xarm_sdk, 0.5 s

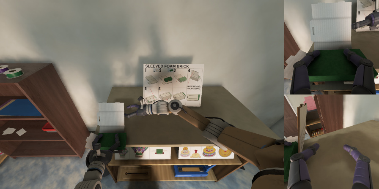R 567 -105 58, 56 76 -33, 75 -63 -18, 66, tips 0 -42 146, 0 41 146. L 441 22 40, 91 -34 -24, -35 -93 0, 66, tips 0 42 146, 0 -41 147. Base. Camera 100 -33 549, 73 -29 -62, -36 -93 0
right.set_servo_cartesian([567.4, -105.1, 58.2, -150.9, -67.7, 22.8])
right.set_gripper_position(447)
right.move_thumb(0.0, -42.0, 146.1)
right.move_index(0.0, 40.9, 146.4)
left.set_servo_cartesian([440.6, 22.3, 40.3, 179.7, -76.1, -20.5])
left.set_gripper_position(443)
left.move_thumb(0.0, 41.7, 145.8)
left.move_index(0.0, -40.6, 146.6)
base.move(0.0, 0.0, 0.0)

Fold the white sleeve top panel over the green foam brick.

right.set_servo_cartesian([569.3, -106.4, 57.3, -151.0, -67.8, 22.9])
right.set_gripper_position(446)
right.move_thumb(0.0, -42.4, 146.1)
right.move_index(0.0, 41.5, 146.3)
left.set_servo_cartesian([439.0, 22.6, 34.1, 180.2, -74.8, -21.0])
left.set_gripper_position(474)
left.move_thumb(0.0, 42.8, 146.1)
left.move_index(0.0, -43.6, 146.6)
